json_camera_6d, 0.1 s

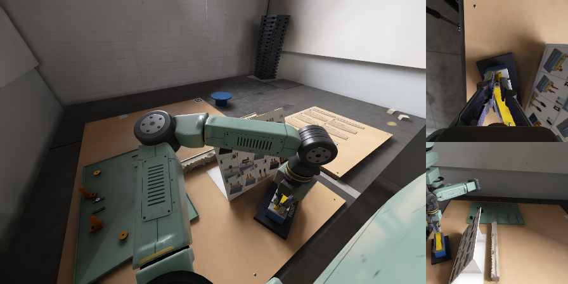R 221 200 474, 0 78 62, -61 -49 62, 11. Base. Camera 577, 0 -79 -62
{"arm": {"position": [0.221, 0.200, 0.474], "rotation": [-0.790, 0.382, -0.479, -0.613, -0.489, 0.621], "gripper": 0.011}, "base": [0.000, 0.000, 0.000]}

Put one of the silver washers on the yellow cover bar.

{"arm": {"position": [0.221, 0.202, 0.476], "rotation": [-0.790, 0.382, -0.479, -0.613, -0.489, 0.620], "gripper": 0.008}, "base": [0.000, 0.000, 0.000]}
